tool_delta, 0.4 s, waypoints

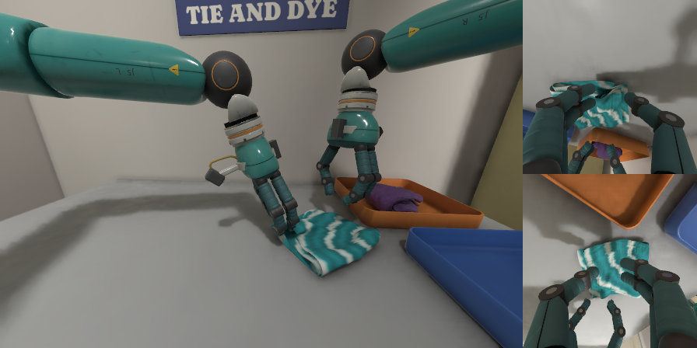R 153 133 314, -8 99 -8, 49 -3 -87, 30, tips 0 -24 145, 12 23 146, -12 23 147. L 29 168 282, 33 94 4, -34 8 94, 40, tips 0 29 146, 12 -28 147, -12 -28 147. Base. Head 6 17. Camera 208, 0 29 96, 100 0 0

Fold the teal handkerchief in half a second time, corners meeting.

R500500500500500500501t500500500i500500500m500500500 L501496499499537525501t500500500i500500500m500500500 B500500500
